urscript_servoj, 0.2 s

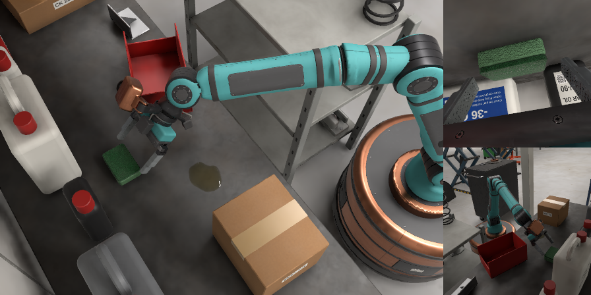R joints 31 25 75 34 43 -48, 946 -442 52, 73 0 -68, 1 100 1, 110. Camera 1113 163 1146, -29 -39 -87, -82 57 2
servoj([0.5488, 0.4396, 1.3014, 0.5917, 0.7453, -0.8406])
rq_move(0)

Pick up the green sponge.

servoj([0.5354, 0.4940, 1.2522, 0.5935, 0.7318, -0.8450])
